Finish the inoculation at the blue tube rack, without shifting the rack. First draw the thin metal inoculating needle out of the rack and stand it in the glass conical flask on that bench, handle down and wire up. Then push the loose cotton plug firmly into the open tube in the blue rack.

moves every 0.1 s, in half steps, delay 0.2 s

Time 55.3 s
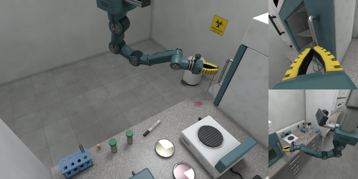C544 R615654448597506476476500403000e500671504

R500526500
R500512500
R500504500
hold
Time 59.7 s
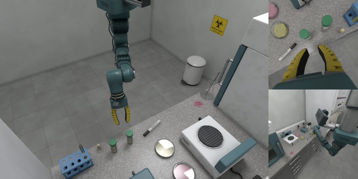C544 R482680379512591460404501472033e480655472

R500500500
B500499500
B498491500
B495478500
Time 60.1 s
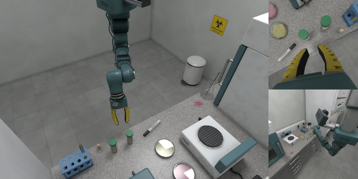C544 R481680378511591460404500473033e480655471

B493463499
B491453499
B489448500
B490450500
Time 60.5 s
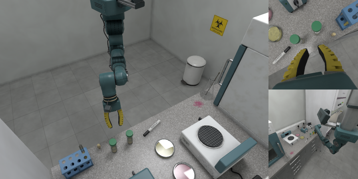C544 R471680372511591459404500473033e472655467

B492458499
B494470499
Re501486502 B497486500
hold
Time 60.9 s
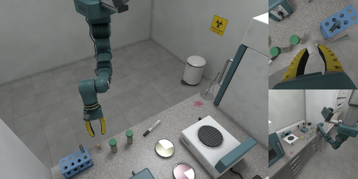C544 R452680361511591459404500473033e453655455

hold
hold
hold
hold
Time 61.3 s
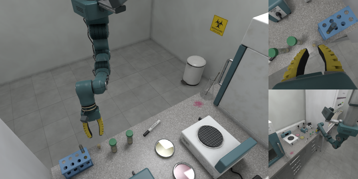C544 R451680361511591460404500473033e450654454

R501522497
R502546493
R504562492
R505564490500500500497
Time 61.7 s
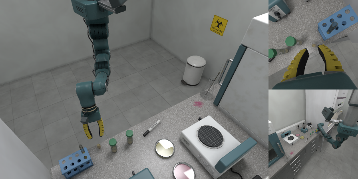C544 R451683360511591460404500473033e450655454

R504556488
R502540489497500499494
R502532489
R503528490
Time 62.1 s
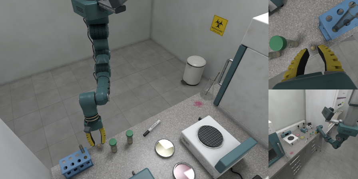C544 R452696357511591460404500473029e450659454

R502514493
hold
hold
R500500500500500500481
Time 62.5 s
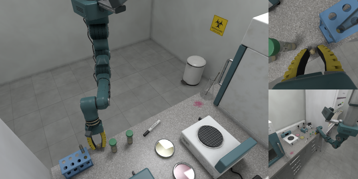C544 R452701356512591459404500473028e450660453

hold
hold
hold
hold
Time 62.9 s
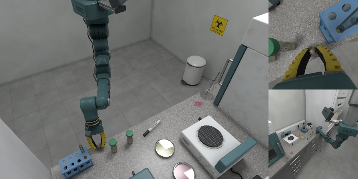C544 R452701356512591459404500473014e450660453

hold
R500500500500500500497
hold
hold
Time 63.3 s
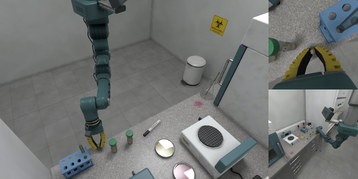C544 R452701356512591459404500473011e450660453

hold
hold
hold
R501480502
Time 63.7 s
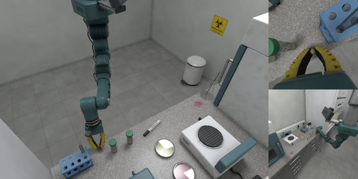C544 R452701356512591459404500473010e450660453

R499458503
R499436503
R497420503
R498410505
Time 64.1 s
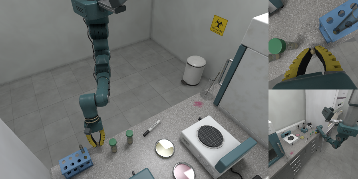C544 R452695356512591459404500473010e450659453

R497408503
R490410497
R483418487
R473444474
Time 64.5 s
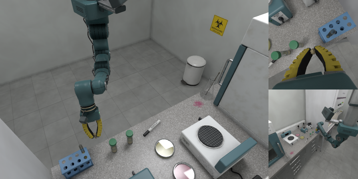C544 R451677357512590459404500473010e451652451

R464468464
R459488457
R458498456
R467504463
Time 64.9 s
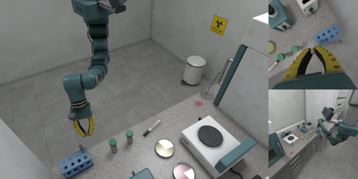C544 R444664351512591460404500473010e449643443

R475504473
R489504487
R497500497
R500500500
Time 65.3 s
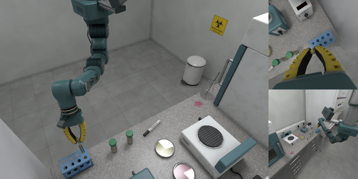C544 R438664344512591460404500473010e445637436

hold
hold
R500506500
R499510498
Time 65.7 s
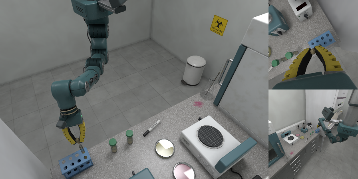C544 R438664343512591459404500473011e445637436

R499510498
R499510498
R500510500
R500510500
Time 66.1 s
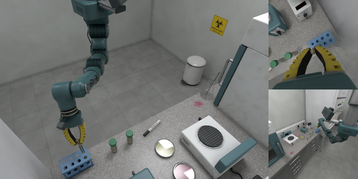C544 R438666343512591459404500473011e445638436

R500510500
R500512500
R500512500
R500510500
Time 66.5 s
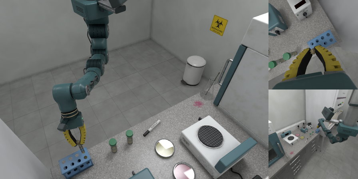C544 R438669343512591459404500473011e445639437

R500512500
R500512500
R500512500
R501514502
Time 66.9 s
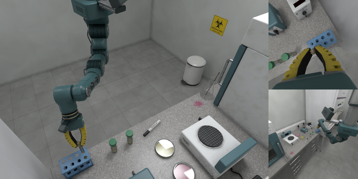C544 R438671343512591459404500473011e445640437

R501516502
R501516502
hold
hold
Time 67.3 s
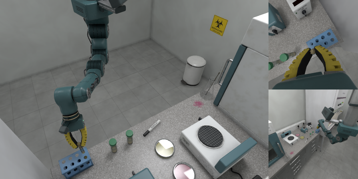C544 R438673343512590459404500473011e445641437

R501510502503500501505
hold
hold
hold
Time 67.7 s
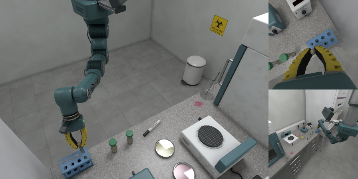C544 R438673343511590459404500473011e445642437

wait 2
R499504503
R499500503
R501496502500500500500
R501492502
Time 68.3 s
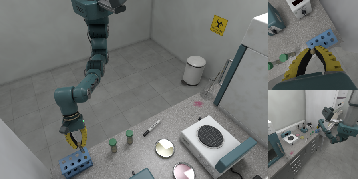C544 R438673343511591459404500473011e445641437

hold
hold
hold
R500506500
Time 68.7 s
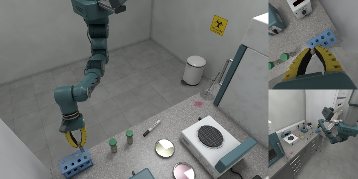C544 R438672343511591459404500473010e445641437

R500510500500500500527
R500508500
hold
hold
R500498500
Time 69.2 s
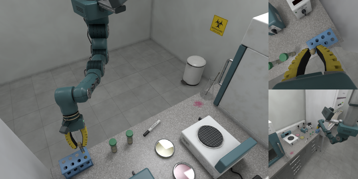C544 R438673343511591459404500473027e445642437

R498484507
R495466517
R491452533497500499500
R485446548495500498511
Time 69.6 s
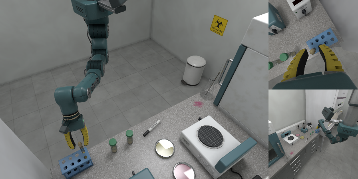C544 R438672344511591459404500473037e445642438

R481450564490500495500
R478460574483500495518
R479470576481500494500
R482478566483498495503e487530564
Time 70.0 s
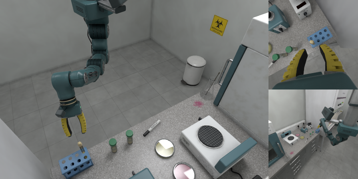C544 R435662352512589456404500473043e443644445

R485484548488498496500e492516550
R491490533492500496500
R495494517
hold
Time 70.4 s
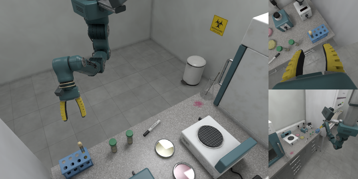C544 R431655368516581443404499473061e441652459

hold
hold
hold
hold
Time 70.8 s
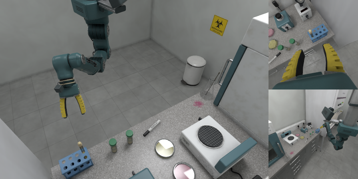C544 R430654370516580442404500473061e441652461

hold
hold
hold
hold
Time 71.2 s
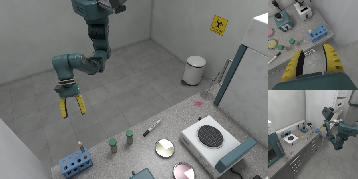C544 R430654370516580442404500473061e441652461

hold
hold
hold
hold
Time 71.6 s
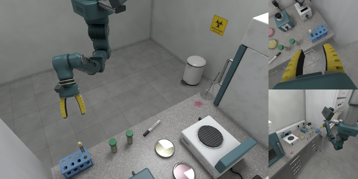C544 R430654370516580442404500473061e441652461

done
